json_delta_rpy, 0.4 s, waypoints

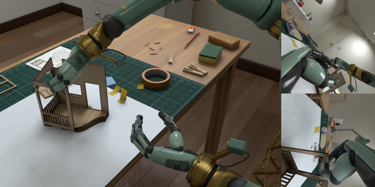R 628 -176 142, 67 -23 -71, 40 91 8, 0, tips 14 31 90, 16 43 92, 6 38 53. L 425 -2 173, 16 -95 27, -99 -15 7, 31, tips 12 -18 104, 18 -61 105, 3 -61 105. Camera 504 415 543, -11 -80 -59, -99 14 0

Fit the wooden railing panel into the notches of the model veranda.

{"right": {"position": {"x": 1.8, "y": -2.6, "z": -1.0}, "rotation": {"roll": -0.4, "pitch": 0.2, "yaw": -0.3}, "thumb": {"thumb_x": 2.0, "thumb_y": 4.0, "thumb_z": -2.0}, "index": {"index_x": 0.9, "index_y": -4.3, "index_z": -2.6}, "middle": {"middle_x": 0.0, "middle_y": -0.5, "middle_z": 0.7}}, "left": {"position": {"x": -0.7, "y": 0.2, "z": -0.3}, "thumb": {"thumb_x": 0.1, "thumb_y": 0.2, "thumb_z": 0.0}, "index": {"index_x": 0.0, "index_y": -0.1, "index_z": 0.0}, "middle": {"middle_x": 0.0, "middle_y": -0.1, "middle_z": 0.0}}}
